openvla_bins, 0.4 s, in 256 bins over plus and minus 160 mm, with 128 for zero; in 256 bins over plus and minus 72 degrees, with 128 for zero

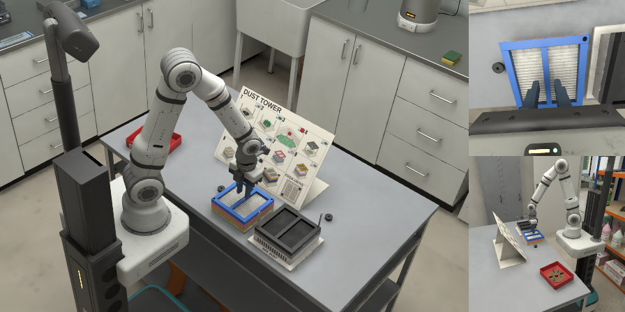R 32 125 1924, -6 76 65, 73 47 -49, 26. Base. Camera 2283, 6 -76 -65

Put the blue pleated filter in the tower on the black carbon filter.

127 139 137 128 128 128 61 128 128 128
